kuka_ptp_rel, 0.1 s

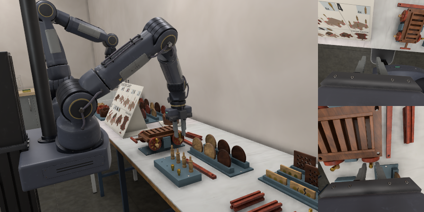R joints -2 56 20 91 -49 52 -38, 498 -67 78, 0 0 -100, 100 -1 0, 26. L joints 67 -12 62 119 -11 65 -2, 319 262 293, 0 0 -100, -1 -100 0, 30. Torso joints 563. Base. Camera -44 -1048 440, 41 89 -20, 90 -43 -8

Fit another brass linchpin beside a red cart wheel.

R: PTP_REL {A1 0.30, A2 -1.77, A3 0.53, A4 0.91, A5 0.71, A6 0.81, A7 -0.47}
